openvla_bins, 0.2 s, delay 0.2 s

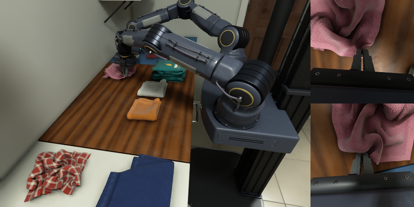R -159 -255 1195, -14 83 54, -96 -25 15, 4. L -173 -171 1083, -9 69 72, 97 23 -9, 4. Base. Camera 1349, -3 -80 -61

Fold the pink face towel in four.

129 115 111 129 126 126 7 125 122 104 127 127 127 15 128 128 128
